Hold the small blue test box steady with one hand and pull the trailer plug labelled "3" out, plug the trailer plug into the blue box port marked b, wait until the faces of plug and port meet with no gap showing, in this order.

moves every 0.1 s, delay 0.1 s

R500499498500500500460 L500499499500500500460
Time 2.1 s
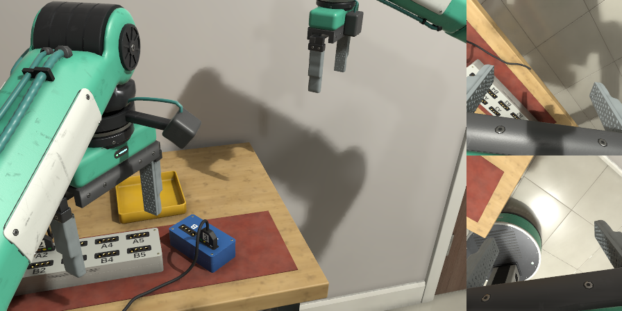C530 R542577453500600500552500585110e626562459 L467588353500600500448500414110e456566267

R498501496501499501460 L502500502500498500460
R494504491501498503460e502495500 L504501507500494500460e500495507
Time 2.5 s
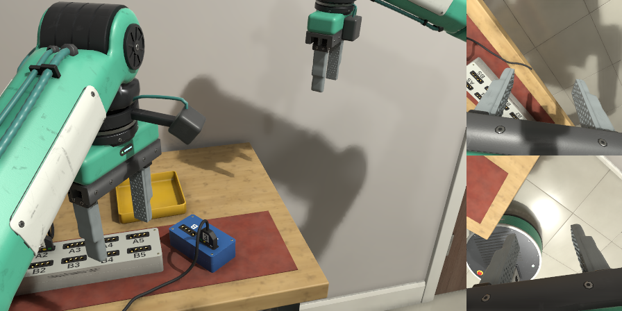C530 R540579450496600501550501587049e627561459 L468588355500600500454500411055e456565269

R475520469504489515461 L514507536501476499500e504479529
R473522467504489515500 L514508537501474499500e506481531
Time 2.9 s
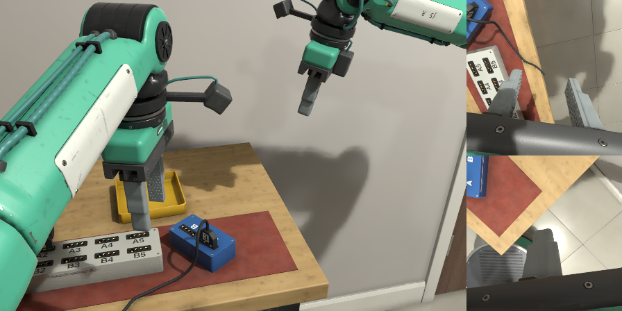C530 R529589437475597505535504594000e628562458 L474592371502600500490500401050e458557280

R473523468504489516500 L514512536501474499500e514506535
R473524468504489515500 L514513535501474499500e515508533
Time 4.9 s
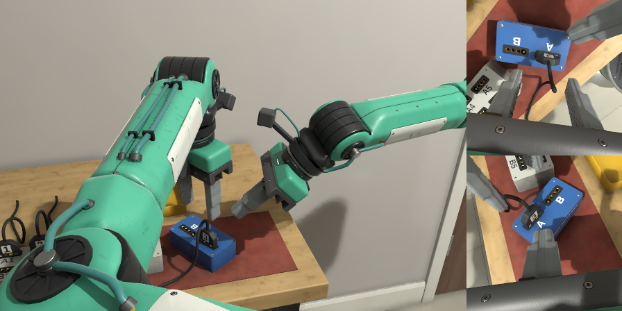C530 R501620411428570498495498600000e623586452 L486616405504600505574500433050e474568310

hold
R499499499500500501500 L500499499
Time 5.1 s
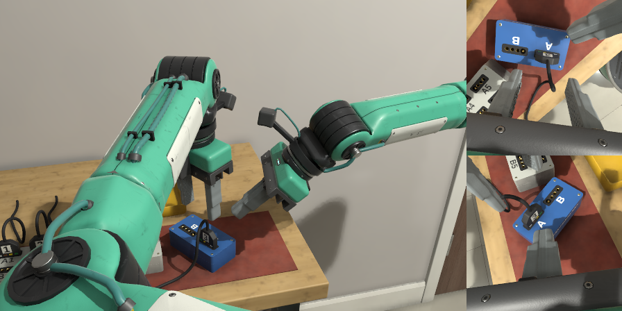C530 R501620411428570498495498600000e623586452 L486615404504600505574500433050e474568310

R494502499500500503500
R489506499500500504500 L501501499
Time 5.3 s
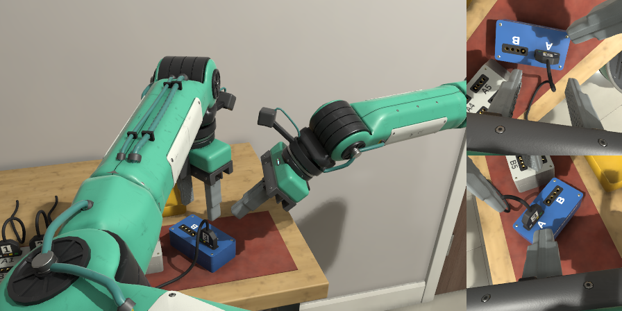C530 R501620411428569498495498600000e623586452 L486615404504600505574500433050e474568310

R484510499500500506500 L502503500
R483513499500500508500 L502506500
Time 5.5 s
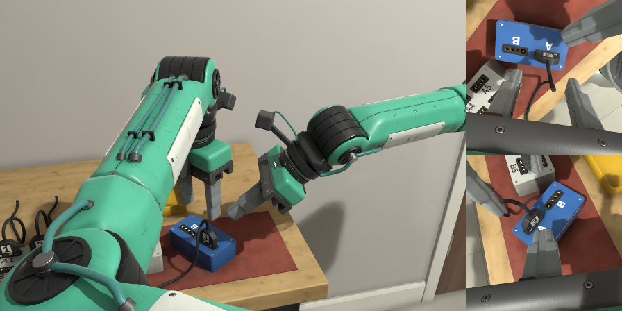C530 R498621411426567498495498600000e622588452 L486616404504600505574500433050e474569310

R486516499500500508500 L503508500
R491517500500500507500 L504509500e502502502
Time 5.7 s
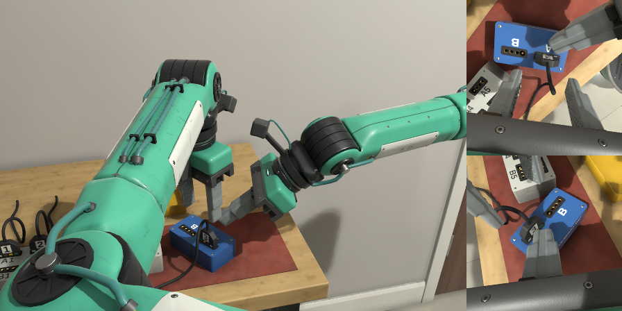C530 R494625411422563498496498600000e621591450 L486617405504600505574500433050e474569310

R496515499 L504510500
R500512499501500502500 L503510500
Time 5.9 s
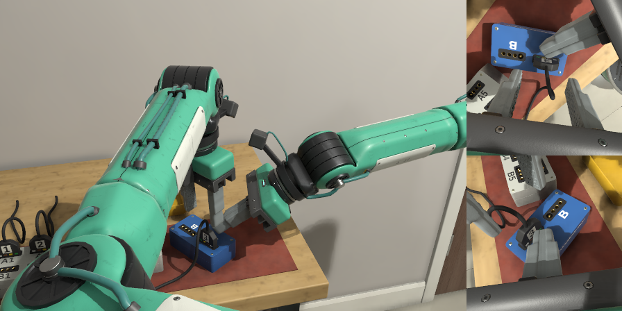C530 R492629411419559498495498600000e621595448 L487620405504600505574500433050e475570310

R501511498 L502511500
R502516499500500499500 L501511500
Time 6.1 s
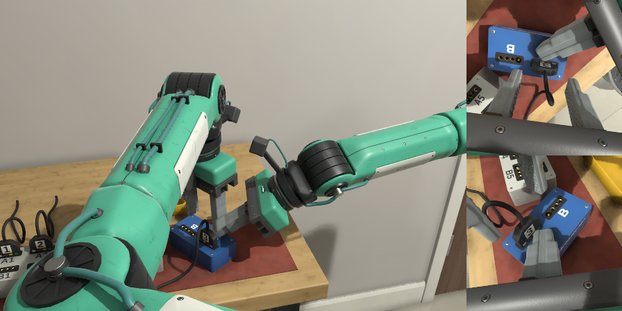C530 R491630411418557498495497600000e622596448 L488622405504600505574500433050e475571310

R501521499 L500510500
R501526499 L499508500
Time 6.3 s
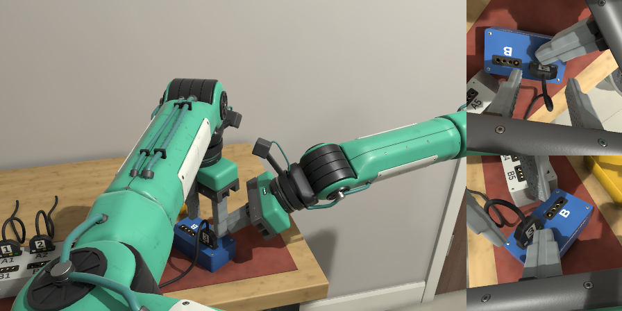C530 R491630411416555498495497600000e623597447 L489624405504600505574500433050e476572311

R502528499 L499506500
R502530500
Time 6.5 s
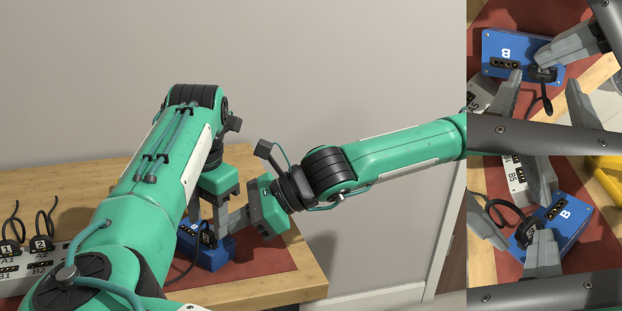C530 R491630411415553497495497600000e623598447 L489626405504600505574500433050e476573311

hold
hold
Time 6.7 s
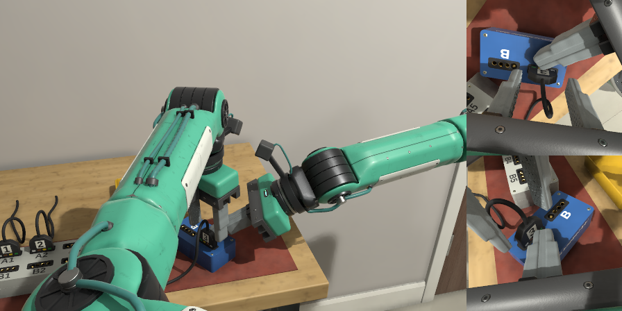C530 R491630411414551497495496600000e623598446 L489627405504600505574500433050e476574311

hold
L498501501
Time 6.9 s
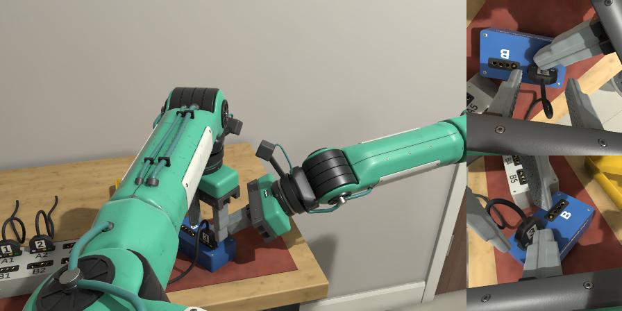C530 R491630411414551497495496600000e623598446 L489627405504600505574500433050e476574311

L498501502
L498501502
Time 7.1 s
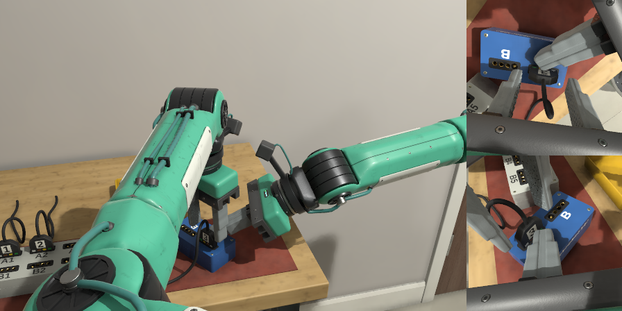C530 R491630411414551497495497600000e623598446 L488627405504600505574500433050e476574311

R503530500
hold
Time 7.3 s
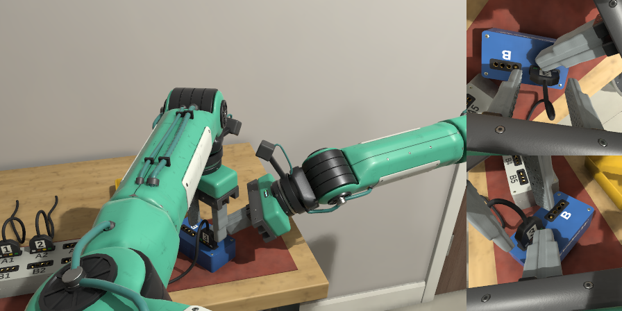C530 R491630411414551497495497600000e623598446 L488627406504600505574500433050e477574311

hold
L499505500
L499510499
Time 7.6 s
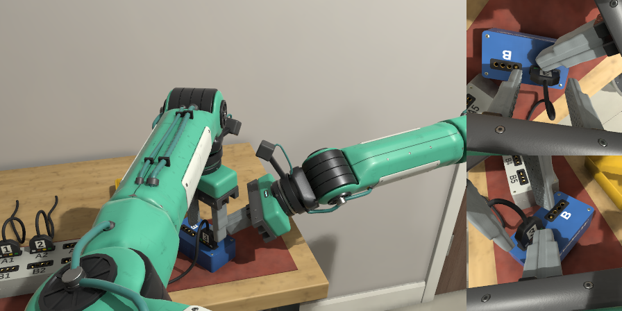C530 R491630411414551497495497600000e623598446 L488627406504600505574500433050e477574311

L500511499
L499510500
